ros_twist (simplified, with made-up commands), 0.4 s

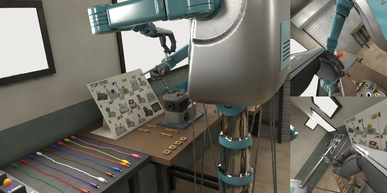R 391 -77 263, -75 65 -6, 64 71 -31, 4, tips 15 38 124, 21 57 125, 4 57 125. L 333 -96 382, -9 -33 -94, 25 90 -34, 4, tips 15 -37 124, 24 -56 125, 6 -56 125. Base. Camera -313 937 498, 61 -75 -26, -79 -60 -10

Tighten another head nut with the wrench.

right_twist: {linear: {x: -0.005, y: -0.001, z: -0.005}, angular: {x: -0.03, y: -0.06, z: -0.11}}
right_gripper: {position: 0.000}
right_thumb: {thumb_x: 0.000, thumb_y: 0.000, thumb_z: 0.000}
right_index: {index_x: 0.000, index_y: 0.000, index_z: 0.000}
right_middle: {middle_x: 0.000, middle_y: 0.000, middle_z: 0.000}
left_twist: {linear: {x: 0.000, y: 0.000, z: 0.000}, angular: {x: 0.00, y: 0.00, z: 0.00}}
left_gripper: {position: 0.004}
left_thumb: {thumb_x: 0.000, thumb_y: 0.000, thumb_z: 0.000}
left_index: {index_x: 0.000, index_y: 0.000, index_z: 0.000}
left_middle: {middle_x: 0.000, middle_y: 0.000, middle_z: 0.000}
cmd_vel: {linear: {x: 0.000, y: 0.000}, angular: {z: 0.000}}
